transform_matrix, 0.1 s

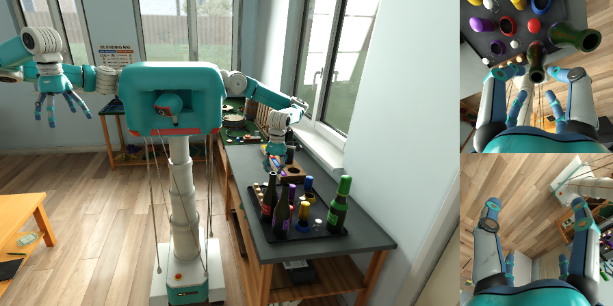R 367 -317 548, 0 0 -100, 0 100 0, 126, tips 0 -73 123, 72 0 123, 0 72 123, -72 0 123. L 298 406 278, -1 0 -100, 94 35 -1, 51, tips 0 32 123, 32 0 123, 0 -32 123, -32 0 123. Base. Camera 1176 82 793, -89 14 -44, 14 99 2
right matrix: -1.000 0.000 -0.002 0.367 0.000 1.000 0.000 -0.317 0.002 0.000 -1.000 0.548; gripper: 0.126; thumb: 0.000 -0.073 0.123; index: 0.072 0.000 0.123; middle: 0.000 0.072 0.123; ring: -0.072 0.000 0.123
left matrix: -0.354 0.935 -0.009 0.298 0.935 0.354 0.003 0.406 0.006 -0.007 -1.000 0.278; gripper: 0.051; thumb: 0.000 0.032 0.123; index: 0.032 0.000 0.123; middle: 0.000 -0.032 0.123; ring: -0.032 0.000 0.123
base: 0.000 0.000 0.000

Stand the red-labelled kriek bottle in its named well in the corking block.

right matrix: -1.000 0.000 0.000 0.367 0.000 1.000 0.000 -0.317 0.000 0.000 -1.000 0.548
left matrix: -0.354 0.935 -0.010 0.297 0.935 0.354 0.002 0.406 0.005 -0.008 -1.000 0.255; gripper: 0.041; thumb: 0.000 0.029 0.123; index: 0.029 0.000 0.123; middle: 0.000 -0.029 0.123; ring: -0.029 0.000 0.123
